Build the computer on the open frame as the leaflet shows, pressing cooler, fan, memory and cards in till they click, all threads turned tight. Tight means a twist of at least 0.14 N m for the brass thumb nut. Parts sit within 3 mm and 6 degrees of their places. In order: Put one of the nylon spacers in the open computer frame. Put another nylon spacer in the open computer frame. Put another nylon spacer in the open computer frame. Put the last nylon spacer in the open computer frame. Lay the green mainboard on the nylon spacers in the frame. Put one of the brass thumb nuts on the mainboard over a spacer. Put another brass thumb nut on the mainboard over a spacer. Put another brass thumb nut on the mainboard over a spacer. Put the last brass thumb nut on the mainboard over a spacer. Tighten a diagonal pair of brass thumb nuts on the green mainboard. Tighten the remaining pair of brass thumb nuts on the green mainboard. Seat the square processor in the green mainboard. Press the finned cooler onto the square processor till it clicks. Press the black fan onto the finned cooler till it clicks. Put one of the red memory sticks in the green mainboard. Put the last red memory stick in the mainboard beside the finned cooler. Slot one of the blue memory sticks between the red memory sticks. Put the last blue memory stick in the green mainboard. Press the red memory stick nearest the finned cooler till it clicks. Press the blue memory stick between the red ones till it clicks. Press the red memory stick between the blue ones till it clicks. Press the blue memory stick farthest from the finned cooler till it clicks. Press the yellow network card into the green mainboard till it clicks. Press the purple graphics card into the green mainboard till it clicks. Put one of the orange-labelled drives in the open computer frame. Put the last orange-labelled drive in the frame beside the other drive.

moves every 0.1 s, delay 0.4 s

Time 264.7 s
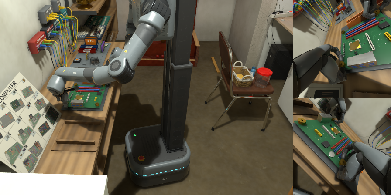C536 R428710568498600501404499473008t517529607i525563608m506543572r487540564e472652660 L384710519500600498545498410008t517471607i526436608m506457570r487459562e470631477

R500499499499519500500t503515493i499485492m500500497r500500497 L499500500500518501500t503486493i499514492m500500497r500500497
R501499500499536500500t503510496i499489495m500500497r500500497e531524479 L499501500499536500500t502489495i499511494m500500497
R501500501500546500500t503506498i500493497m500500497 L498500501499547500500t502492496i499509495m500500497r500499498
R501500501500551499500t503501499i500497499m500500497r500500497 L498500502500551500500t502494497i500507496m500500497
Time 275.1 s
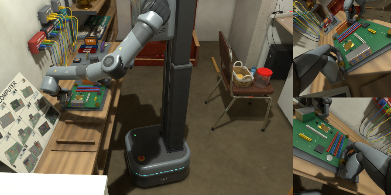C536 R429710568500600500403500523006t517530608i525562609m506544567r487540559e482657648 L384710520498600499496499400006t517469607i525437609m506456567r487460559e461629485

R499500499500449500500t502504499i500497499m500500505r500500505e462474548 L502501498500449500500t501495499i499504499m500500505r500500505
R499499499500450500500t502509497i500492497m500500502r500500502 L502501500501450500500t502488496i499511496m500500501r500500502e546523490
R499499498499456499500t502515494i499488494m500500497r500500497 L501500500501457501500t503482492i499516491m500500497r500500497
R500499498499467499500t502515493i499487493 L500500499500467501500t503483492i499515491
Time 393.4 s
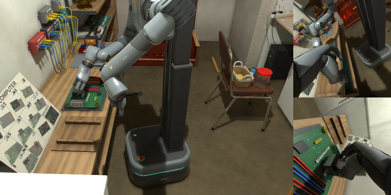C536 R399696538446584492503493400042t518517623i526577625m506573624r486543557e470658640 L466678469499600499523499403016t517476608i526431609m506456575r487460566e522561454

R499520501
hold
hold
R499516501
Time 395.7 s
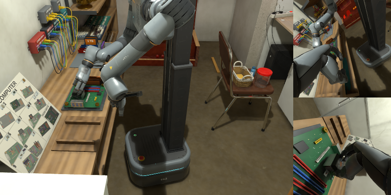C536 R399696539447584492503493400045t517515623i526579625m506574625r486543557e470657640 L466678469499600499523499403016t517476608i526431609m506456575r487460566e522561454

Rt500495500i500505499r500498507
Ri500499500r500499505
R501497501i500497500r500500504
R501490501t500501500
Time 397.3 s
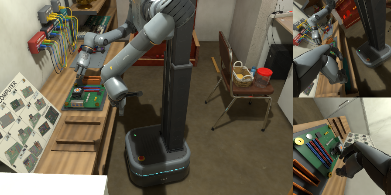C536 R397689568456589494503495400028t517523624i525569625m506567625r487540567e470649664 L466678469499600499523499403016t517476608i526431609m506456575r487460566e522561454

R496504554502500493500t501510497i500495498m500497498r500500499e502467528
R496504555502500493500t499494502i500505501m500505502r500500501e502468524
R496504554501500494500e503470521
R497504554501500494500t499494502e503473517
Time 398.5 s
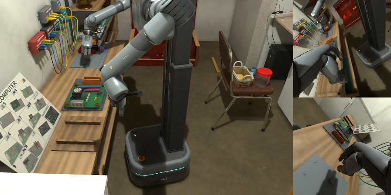C536 R394694638481598499504499400013t516532623i525562625m506561625r487540567e474615696 L466678469499600499523499403016t517476608i526431609m506456575r487460566e522561454

R496504552502500494500
R497504549502500494500
R498503539501500495500
R498502526501500497500
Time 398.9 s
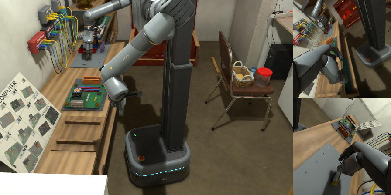C536 R393696662490599500504500400013t516532623i525562625m506561625r487540567e473614696 L466678469499600499523499403016t517476608i526431609m506456575r487460566e522561454

R499501514
R500500506501500499500
hold
hold
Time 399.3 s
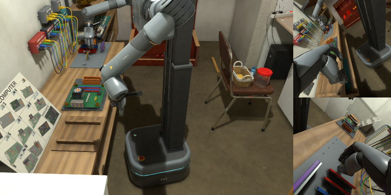C536 R391698682498600501504501400013t516532623i525562625m506561625r487540567e468615695 L466678469499600499523499403016t517476608i526431609m506456575r487460566e522561454

hold
hold
R499506499500499500500
R499512499
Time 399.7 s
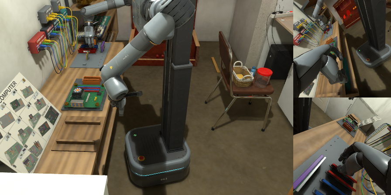C536 R391698686499600502504502400013t516532623i525562625m506561625r487540567e466615694 L466678469499600499523499403016t517476608i526431609m506456575r487460566e522561454

R499517499500499500500
R499520500
R500517500e494506495
R500511499
R500505500
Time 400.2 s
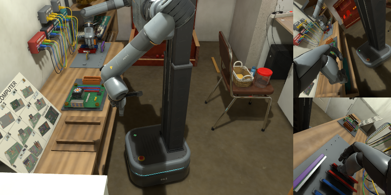C536 R391700686500600502505502400013t516532623i525562625m506561625r487540567e465617693 L466678469499600499523499403016t517476608i526431609m506456575r487460566e522561454

hold
hold
Rt500502500i500497500m500497500
Rt500505500i499494500m500495500
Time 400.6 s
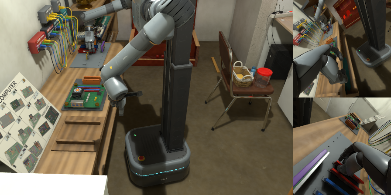C536 R391707686500600502506502400013t516532623i525562625m506561625r487540567e462620691 L466678469499600499523499403016t517476608i526431609m506456575r487460566e522561454

Rm500495500
Rt500504500i499494500m500495500
Rt500499500i500499499m500495500
Rt501501500i500497499m500499500
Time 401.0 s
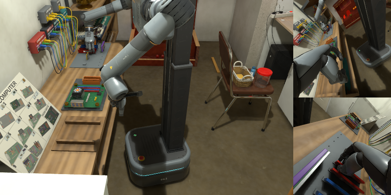C536 R391708686499600502506502400011t516533623i525560625m506560625r487540567e462620690 L466678469499600499523499403016t517476608i526431609m506456575r487460566e522561454

Rt502512496i499493497m500497497r500500499
Rt503522492i499489496m500493495r500500497
Rt503527489i499486495m500489494
Rt503524489i499486494r500500497
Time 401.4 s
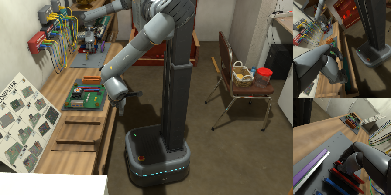C536 R391708686499600502506502400005t516534624i524556625m506555625r487540567e462620690 L466678469499600499523499403016t517476608i526431609m506456575r487460566e522561454

Rt503523490i499485494r500500497
Rr500500497
Rr500500497
R501499501
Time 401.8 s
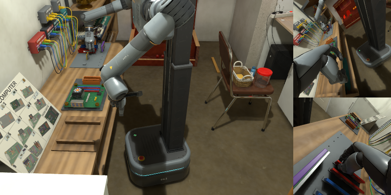C536 R391708686500600502506502400001t517538623i524556625m506555624r487540564e462620690 L466678469499600499523499403016t517476608i526431609m506456575r487460566e522561454

R501494501r500501497
R501488501
R501482500 L500500500
R501479497r500501499
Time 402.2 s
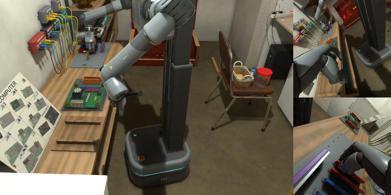C536 R391708686500600502506502400001t517538623i524556625m506554624r487540560e462620690 L466678469499600499523499403016t517476608i526431609m506456575r487460566e522561454

R501479492
R502481485
R506486474499500500500
R509492462
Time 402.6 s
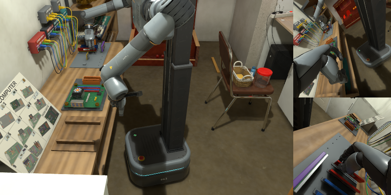C536 R391702686499600502506502400001t516538623i524556625m506555624r487541558e464618692 L466678469499600499523499403016t517476608i526431609m506456575r487460566e522561454

R511496453498500500500e511495504
R512499449e508496503
R512500447
R512500448498500500500
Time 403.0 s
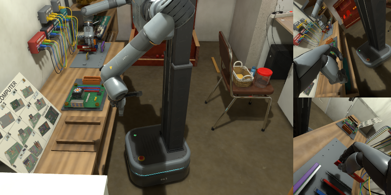C536 R393695677499600502506502400001t516538623i524556625m506555624r487542557e468613695 L466678469499600499523499403016t517476608i526431609m506456575r487460566e522562454

R512500448
R513500447498499500500
R512499447
R512500448498500501500
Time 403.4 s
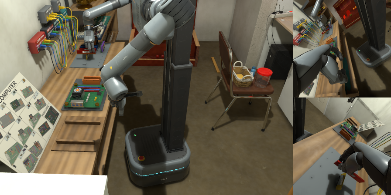C536 R398695655499600501506501400001t516538623i524556625m506555624r487542557e472612697 L466678469499600499523499403016t517476608i526431609m506456575r487460566e522562454

R512500447
R512500447498500500500
R512499447
R512499448
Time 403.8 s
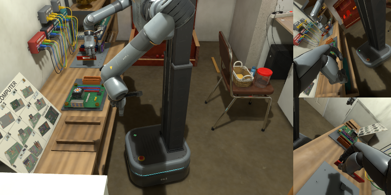C536 R403695633499600499507499400001t516538623i524556625m506555624r487542557e472615695 L466678469499600499523499403016t517476608i526431609m506456575r487460566e522561454

R512500448498500500500
R512500447
R512500447
R512499448498500501500
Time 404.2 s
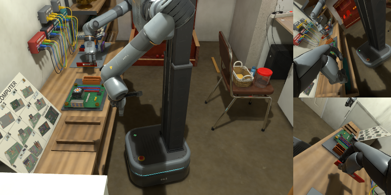C536 R408695610500600497506497400001t516538623i524556625m506555624r487542557e469622691 L466678469499600499523499403016t517476608i526431609m506456575r487460566e522561454

R513499448
R513500448
R511502452499499500500
R510503457498499500500
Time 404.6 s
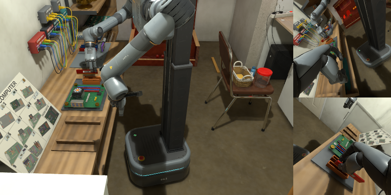C536 R414695587500600495506495400001t516538623i524556625m506555624r487542557e465632683 L466678469499600499523499403016t517476608i526431609m506456575r487460566e522561454

R506507473
R503510489
R501508498
R501503501
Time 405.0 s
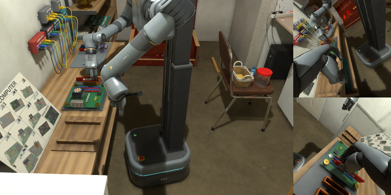C536 R419695565500600493507493400001t516538623i524556625m506555624r487542557e460643670 L466678469499600499523499403016t517476608i526431609m506456575r487460566e522561454

hold
hold
hold
R499502500501501500500
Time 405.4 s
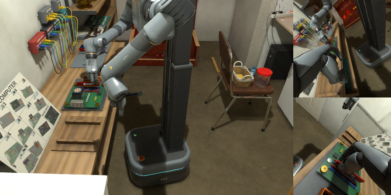C536 R420698560500600492507492401001t516538623i524556625m506555624r487542557e460646664 L466678469499600499523499403016t517476608i526431609m506456575r487460566e522561454

R498504500501502501500
R498505499501502501500
R499505499502502500500
hold
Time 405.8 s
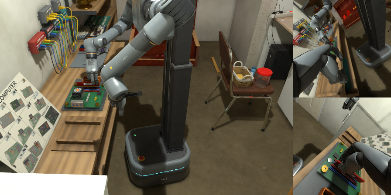C536 R420698560500600492507492401001t516538623i524556625m506555624r487542557e460646664 L466678469499600499523499403016t517476608i526431609m506456575r487460566e522561454

hold
hold
hold
hold
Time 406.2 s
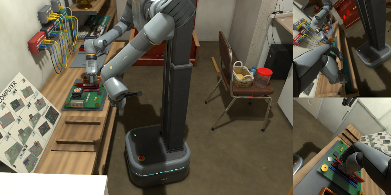C536 R419701560499600495504495400001t516538623i524556625m506555624r487542557e460647663 L466678469499600499523499403016t517476608i526431609m506456575r487460566e522561454

R501501500501500501500
R501502500
R501503500501500500500
R500503500
R500503500
R500503500
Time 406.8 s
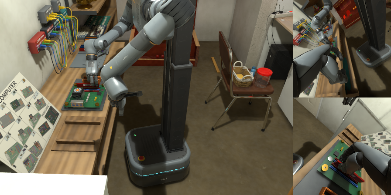C536 R419701560498600495504495400001t516538623i524556625m506555624r487542557e460647663 L466678469499600499523499403016t517476608i526431609m506456575r487460566e522561454

hold
hold
hold
hold
